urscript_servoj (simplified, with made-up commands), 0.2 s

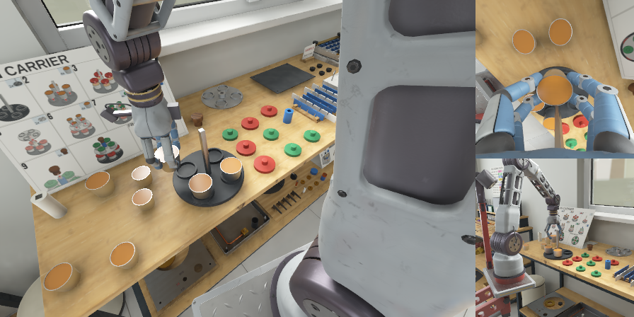R joints -26 10 123 0 47 41, 676 180 105, 0 0 -100, 97 -26 0, 36, tips 19 -26 146, 18 26 146, -18 26 146, -18 -26 146. Torso joints 352. Base. Camera 304 159 462, 62 -26 -74, -39 -92 0
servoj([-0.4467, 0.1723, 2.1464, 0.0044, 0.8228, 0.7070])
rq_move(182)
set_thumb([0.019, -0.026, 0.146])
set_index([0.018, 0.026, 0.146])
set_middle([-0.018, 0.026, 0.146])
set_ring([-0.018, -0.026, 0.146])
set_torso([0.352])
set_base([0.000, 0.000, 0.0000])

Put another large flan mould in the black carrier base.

servoj([-0.3699, 0.1905, 2.1815, -0.0062, 0.7721, 0.7332])
rq_move(213)
set_thumb([0.019, -0.015, 0.143])
set_index([0.018, 0.010, 0.141])
set_middle([-0.018, 0.010, 0.141])
set_ring([-0.018, -0.009, 0.141])
set_base([0.000, 0.000, 0.0004])
